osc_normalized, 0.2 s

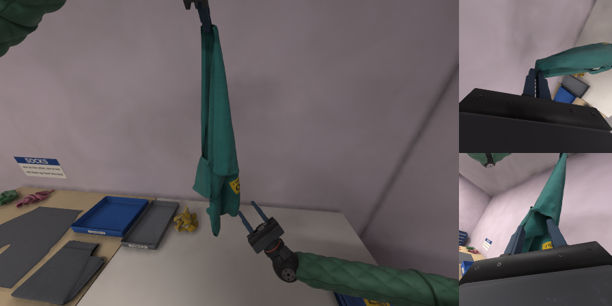R 537 -13 529, 40 63 67, 41 -77 48, 45. L 662 120 1054, 78 0 -62, -62 1 -78, 4. Base. Head 6 26. Camera 156 9 928, 89 9 -44, 10 -99 0

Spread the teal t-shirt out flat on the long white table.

[-0.012, 0.040, 0.014, 0.138, 0.117, 0.114, 0.18, -0.004, 0.001, 0.000, 0.000, 0.000, 0.000, 1.00, 0.000, 0.000, 0.000, 0.000, 0.000]
